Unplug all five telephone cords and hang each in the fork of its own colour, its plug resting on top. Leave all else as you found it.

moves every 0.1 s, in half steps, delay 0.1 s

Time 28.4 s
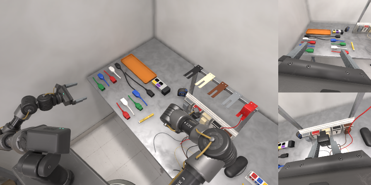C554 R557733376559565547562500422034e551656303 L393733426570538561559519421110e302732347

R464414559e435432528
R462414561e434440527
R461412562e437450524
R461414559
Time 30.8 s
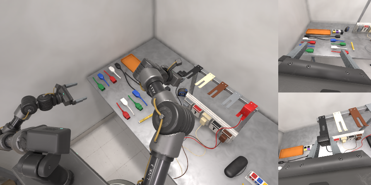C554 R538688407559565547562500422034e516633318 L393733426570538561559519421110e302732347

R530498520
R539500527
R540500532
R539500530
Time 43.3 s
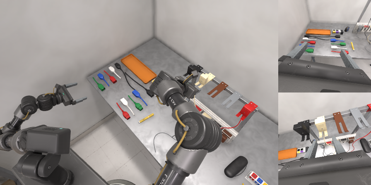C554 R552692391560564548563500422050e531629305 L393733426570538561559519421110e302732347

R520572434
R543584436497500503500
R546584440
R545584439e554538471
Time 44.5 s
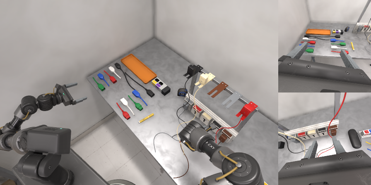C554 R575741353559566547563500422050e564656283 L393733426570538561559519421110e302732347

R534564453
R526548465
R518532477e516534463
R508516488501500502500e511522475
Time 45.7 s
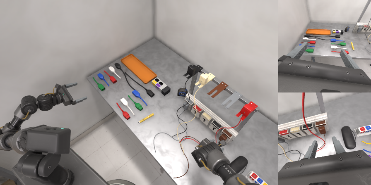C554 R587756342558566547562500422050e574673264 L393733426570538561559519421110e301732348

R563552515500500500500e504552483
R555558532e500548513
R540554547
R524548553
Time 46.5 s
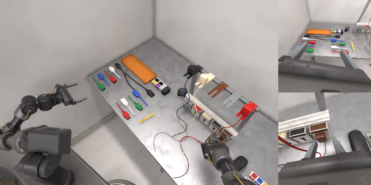C554 R600774356558566547562500422050e572688271 L393733426570538561559519421110e301732348

R516526523
R519524516
R512512508
hold
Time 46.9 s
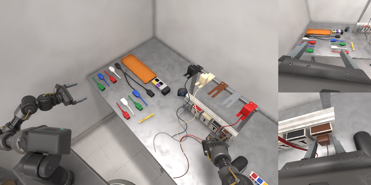C554 R603778360558566547562500422050e570692276 L393733426570538561559519421110e301732348

hold
hold
hold
hold
hold
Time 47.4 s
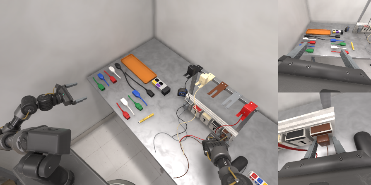C554 R603778360558566547562500422050e570693276 L393733426570538561559519421110e301732348

R500500500500500500460
R500500500500500500460
R498500501500500500460
R502500499500500500465
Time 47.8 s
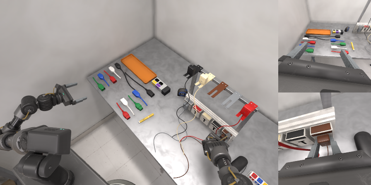C554 R603778360558566547563500422034e570693276 L393733426570538561559519421110e301732348

hold
hold
R492500494
R476500481
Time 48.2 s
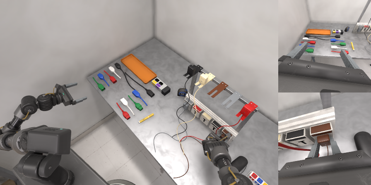C554 R603778360558566547563500422034e570693276 L393733426570538561559519421110e301732348

R459498467
R442494452e507490474
R438476451e511478470
R441450455e513464468
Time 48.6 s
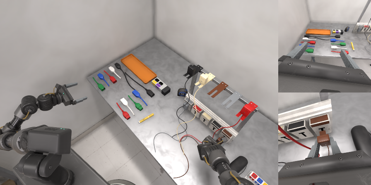C554 R595777354558566547562500422034e572692272 L393733426570538561559519421110e301732348

R444430455
R444418455
R444410461
R445402468
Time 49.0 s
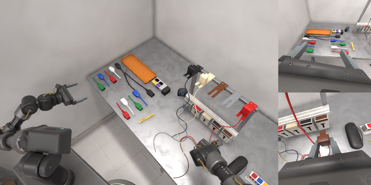C554 R583763344558566547563501422034e574684265 L393733426570538561559519421110e301732348

R451396489e485420538
R461396512e474402556
R470396533e460388565
R477398548e451384560
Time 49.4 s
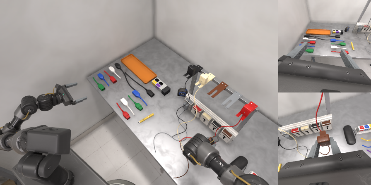C554 R573742344558566548563501422034e571668270 L393733426570538561559519421110e301732347

R479400556e451398547
R481402558e454418536
R482402559e448416531
R483402561e448424528
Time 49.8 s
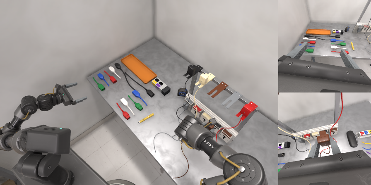C554 R569722355558566547562500422034e562648280 L393733426570538561559519421110e301732347

R482402559e451436523
R481402558
R482408557
R484416553e448450522
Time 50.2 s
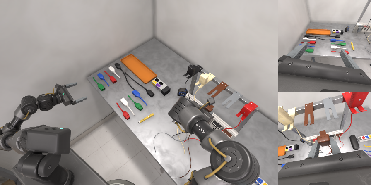C554 R565702367558567547563500422034e552634285 L393733426570538561559519421110e302732347

R489432543e449452520
R492448531
R494468518
hold
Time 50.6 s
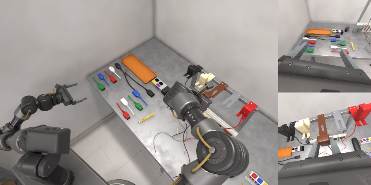C554 R563689375558567547562500422034e543625289 L393733426570538561559519421110e302732347

R501498502
hold
hold
hold
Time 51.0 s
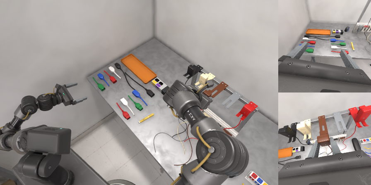C554 R563688376558566547563500422034e542625289 L393733426570538561559519421110e302732347

hold
hold
hold
hold
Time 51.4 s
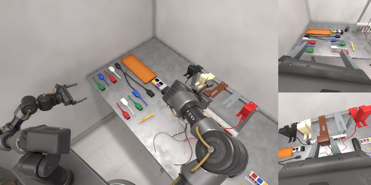C554 R563688376558566547563500422034e542625289 L393733426570538561559519421110e302732347

hold
hold
hold
hold
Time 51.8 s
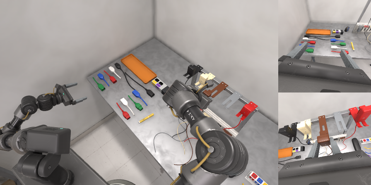C554 R563688376558566547563500422034e542625289 L393733426570538561559519421110e302732347

R515498508
R528498521
R537500529
R540502532
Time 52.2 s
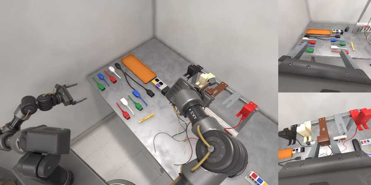C554 R567688379558567547562500422034e542626290 L393733426570538561559519421110e302732347

R539502530
R537500526
R535502526
R531504524
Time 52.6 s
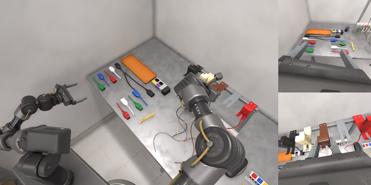C554 R575689385558567547562500422034e543630293 L393733426570538561559519421110e302732347

R520512517
R509516508
R503512500
R500504497
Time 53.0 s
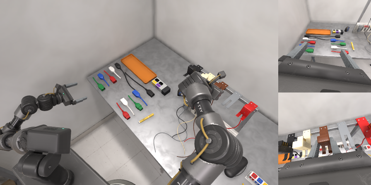C554 R578691388558567547563500422034e544633296 L393733426570538561559519421110e302732347

hold
hold
hold
hold
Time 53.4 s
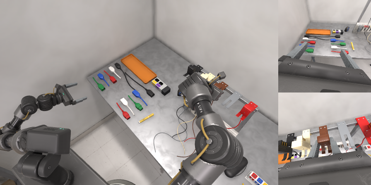C554 R578691388558566547563500422034e544633296 L393733426570538561559519421110e302732347

hold
hold
hold
R500500500500500500516
hold
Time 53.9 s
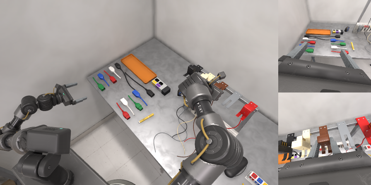C554 R578691388558566547563500422034e544633296 L393733426570538561559519421110e302732347

hold
hold
R499500498
R487500490
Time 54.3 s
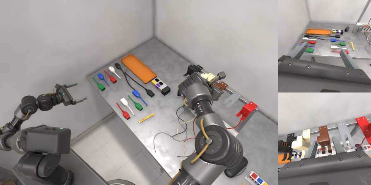C554 R578691388558566547563500422050e544633296 L393733426570538561559519421110e302732347

R471498478e494480487
R452496462
R439494449
R429508450
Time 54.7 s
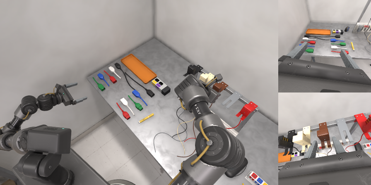C554 R573691384558566547563500422050e543630293 L393733426570538561559519421110e302732347

R425526461
R433556488
R447578518
R457596536499502498500
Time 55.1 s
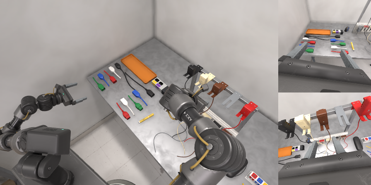C554 R558696376558566547563501422050e542628293 L393733426570538561559519421110e301732347

R462598542e472552576
R462598542502500499500e470556573
R463596539
R464596538
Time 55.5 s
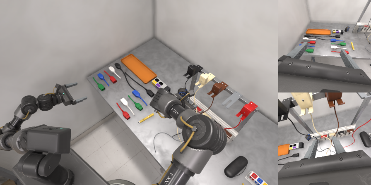C554 R550716384559566547562500422050e536639308 L393733426570538561559519421110e302732347

R464596541
R465596542
R464596541502500499500
R466588537e458570546
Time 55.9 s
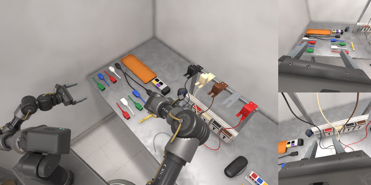C554 R543736393559565547562500422050e530654321 L393733426570538561559519421110e301732347

R467578533e466570537
R477558525502498499500e484568524
R486542517e492552515
R494524508e495526507
